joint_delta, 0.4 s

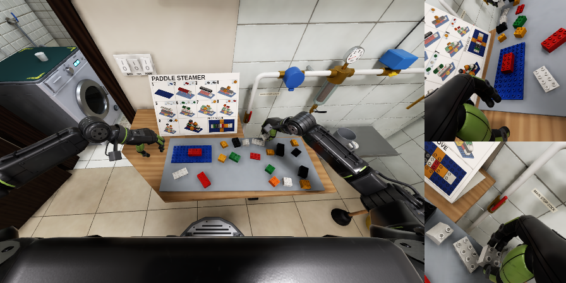R joints 32 48 -38 102 40 -64 28, 525 -267 66, 1 0 -100, 99 15 1, 25, tips 15 26 124, 24 66 125, 7 67 125, -10 41 57, -21 41 52. L joints 41 70 -54 115 84 -51 -21, 412 245 101, 1 1 -100, -55 83 0, 41, tips 15 -19 124, 24 -75 125, 6 -75 125, -10 -40 66, -21 -39 59. Torso joints 429. Base. Head 0 54. Camera 95 0 609, 59 0 -81, 0 -100 0

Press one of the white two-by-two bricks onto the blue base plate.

R523390453579376358628485t504533487i497482493m498484493r499500500l500501499 L500500500500500500500499t500500500i500500500m500500499r500500500l500500500
